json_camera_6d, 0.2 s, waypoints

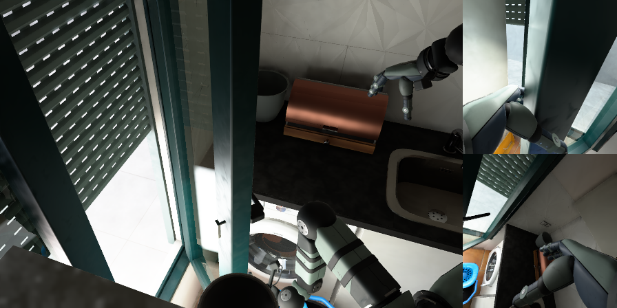R 339 -108 804, 0 73 68, -49 -59 64, 81, tips 13 -10 103, 18 89 104, 3 90 105, -11 90 102. L 11 384 1135, -32 -12 94, 92 -29 28, 81, tips 12 11 103, 18 -89 104, 3 -89 105, -10 -91 103. Camera 1969, 0 -73 -68
{"right": {"position": [0.339, -0.108, 0.804], "rotation": [-0.871, 0.337, -0.357, -0.491, -0.593, 0.638], "gripper": 0.081, "thumb": [0.013, -0.010, 0.103], "index": [0.018, 0.089, 0.104], "middle": [0.003, 0.090, 0.105], "ring": [-0.011, 0.090, 0.102]}, "left": {"position": [0.011, 0.384, 1.135], "rotation": [-0.240, -0.949, -0.206, 0.916, -0.292, 0.277], "gripper": 0.081, "thumb": [0.012, 0.011, 0.103], "index": [0.018, -0.089, 0.104], "middle": [0.003, -0.089, 0.105], "ring": [-0.010, -0.091, 0.103]}}

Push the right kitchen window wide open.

{"right": {"position": [0.337, -0.107, 0.804], "rotation": [-0.870, 0.340, -0.357, -0.493, -0.593, 0.637], "gripper": 0.081, "thumb": [0.013, -0.010, 0.103], "index": [0.018, 0.089, 0.104], "middle": [0.003, 0.090, 0.105], "ring": [-0.011, 0.090, 0.102]}, "left": {"position": [0.067, 0.366, 1.146], "rotation": [-0.314, -0.934, -0.171, 0.926, -0.341, 0.164], "gripper": 0.081, "thumb": [0.012, 0.011, 0.104], "index": [0.018, -0.088, 0.105], "middle": [0.003, -0.090, 0.105], "ring": [-0.010, -0.090, 0.103]}}
